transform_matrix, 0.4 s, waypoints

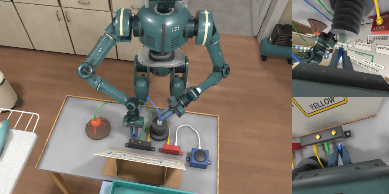R 486 -143 41, 40 3 -92, -12 -99 -9, 14. L 435 7 166, 51 -79 -35, 84 54 0, 14. Base. Camera 1208 -28 1393, -59 -4 -80, -5 100 -1
right matrix: 0.909 -0.124 0.397 0.486 -0.149 -0.988 0.033 -0.143 0.389 -0.089 -0.917 0.041; gripper: 0.014
left matrix: -0.191 0.839 0.509 0.435 0.289 0.543 -0.788 0.007 -0.938 -0.003 -0.347 0.166; gripper: 0.014
base: 0.000 0.000 0.000

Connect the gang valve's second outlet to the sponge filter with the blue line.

right matrix: 0.908 -0.125 0.399 0.501 -0.150 -0.988 0.032 -0.145 0.391 -0.089 -0.916 0.041; gripper: 0.000
left matrix: -0.192 0.839 0.509 0.435 0.289 0.544 -0.788 0.007 -0.938 -0.004 -0.347 0.150; gripper: 0.000
